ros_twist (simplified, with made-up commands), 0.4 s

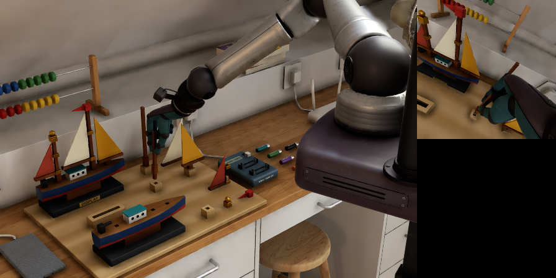R 649 -91 139, 8 26 -96, 95 -30 0, 0, tips 15 34 124, 16 55 125, 6 44 72, -10 40 64, -21 39 58. Base. Camera -260 1064 891, 48 -75 -45, -84 -54 -1

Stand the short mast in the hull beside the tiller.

twist: {linear: {x: -0.034, y: 0.103, z: 0.071}, angular: {x: 0.00, y: 0.03, z: -0.02}}
gripper: {position: 0.000}
thumb: {thumb_x: 0.000, thumb_y: 0.000, thumb_z: 0.000}
index: {index_x: 0.000, index_y: 0.000, index_z: 0.000}
middle: {middle_x: 0.000, middle_y: 0.000, middle_z: 0.000}
ring: {ring_x: 0.000, ring_y: 0.000, ring_z: 0.000}
little: {little_x: 0.000, little_y: 0.000, little_z: 0.000}
cmd_vel: {linear: {x: 0.000, y: 0.000}, angular: {z: 0.000}}
